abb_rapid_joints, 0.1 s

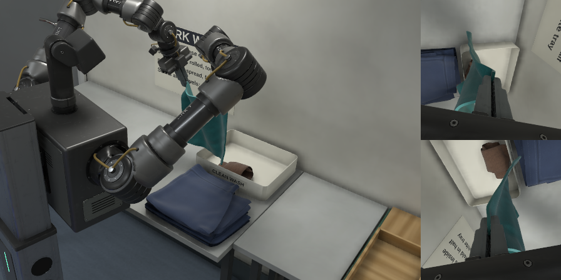R joints 131 16 -110 97 -60 21 82, 574 -71 1080, 32 23 -92, -94 -4 -34, 3. L joints 135 22 -114 103 -59 20 86, 565 116 1081, 35 -19 -92, 94 5 34, 3. Torso joints 625. Base. Camera -447 -1092 1847, 58 61 -54, 75 -66 5
T_ROB_R: MoveAbsJ [131.4,16.3,-110.0,97.1,-60.2,21.0,82.0], vmax, fine, tool0;
T_ROB_R: g_MoveTo 2.9;
T_ROB_L: MoveAbsJ [135.0,22.0,-114.1,103.4,-59.2,20.2,86.3], vmax, fine, tool0;
T_ROB_L: g_MoveTo 2.6;
Set_torso [625.0];
Set_base [0.0,0.0,0.0];

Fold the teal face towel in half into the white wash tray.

T_ROB_R: MoveAbsJ [131.3,16.2,-110.0,97.2,-60.3,20.8,82.2], vmax, fine, tool0;
T_ROB_R: g_MoveTo 0.0;
T_ROB_L: MoveAbsJ [135.0,22.3,-114.1,103.6,-59.2,20.1,86.1], vmax, fine, tool0;
T_ROB_L: g_MoveTo 0.0;
Set_base [-0.1,0.0,0.0];
